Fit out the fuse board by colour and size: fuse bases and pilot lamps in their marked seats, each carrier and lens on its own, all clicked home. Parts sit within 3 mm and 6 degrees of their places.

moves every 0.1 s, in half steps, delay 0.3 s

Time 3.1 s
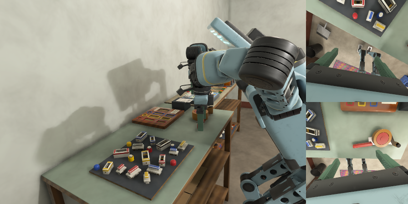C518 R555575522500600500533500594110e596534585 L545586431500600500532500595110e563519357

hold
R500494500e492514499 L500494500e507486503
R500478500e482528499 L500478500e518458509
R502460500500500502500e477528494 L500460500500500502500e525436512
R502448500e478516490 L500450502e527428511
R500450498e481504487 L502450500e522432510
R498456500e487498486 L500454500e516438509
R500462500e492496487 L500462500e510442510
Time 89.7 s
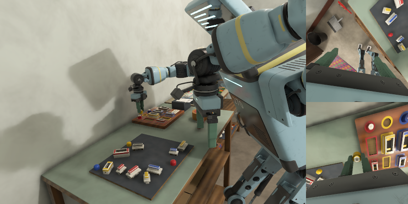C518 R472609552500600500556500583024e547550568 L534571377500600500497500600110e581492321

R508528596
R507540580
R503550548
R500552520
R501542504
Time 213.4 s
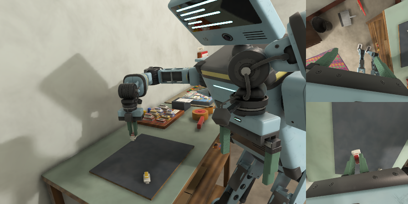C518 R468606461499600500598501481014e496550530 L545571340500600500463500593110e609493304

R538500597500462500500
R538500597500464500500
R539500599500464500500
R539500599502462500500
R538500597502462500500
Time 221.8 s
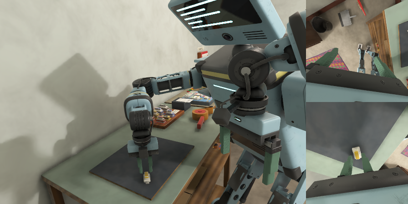C518 R482621409500600500600500507027e483557485 L545571341500600500463500593110e609493304

R500522500
R500518500
R500512500
R500506500
hold
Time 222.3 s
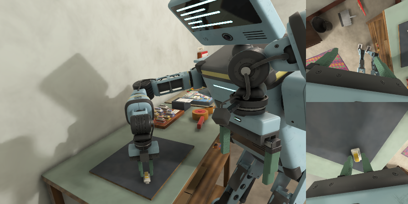C518 R482626409500600500600500508027e484559485 L545571341500600500463500593110e609493304

R500500500500500500473
hold
hold
hold
hold
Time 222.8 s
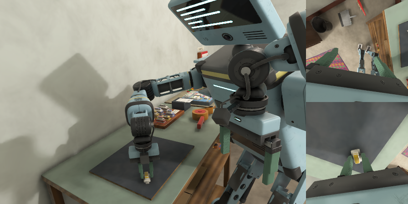C518 R482627409500600500600500508022e484560485 L545571341500600500463500593110e609493304

hold
R500472500
R500444502
R501424516
R501420536
R502434565502496500500
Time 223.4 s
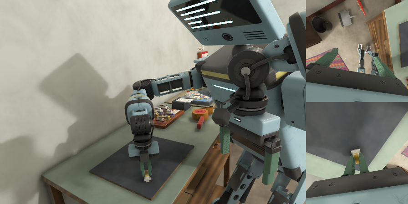C518 R482622409500600499600500508014e483557485 L545571340500600500463500593110e609493304

R504456587502492500500
R506476601500486498500
R507486604500484498500e524486607
R509494606500482500500e533488602
R509498606502482500500e541494602
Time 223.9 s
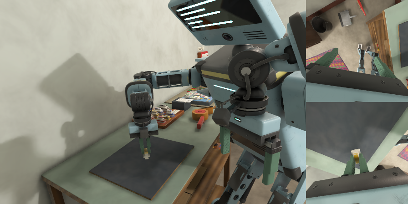C518 R483607424499600500599501512014e484551498 L545571340500600500463500593110e609493304

R509498606502482500500e549496601
R511502606502482498500
R511500606500480500500
R513500605500480500500
R515500605500482500500
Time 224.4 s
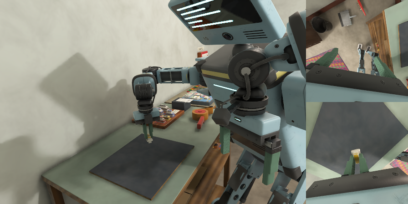C518 R486606452500600500596500528014e494548526 L545571340500600500463500593110e609492304

R515500603500482500500
R517500605500482500500
R519500602502482500500
R521500602502482500500
R523500602500482500500e609498549
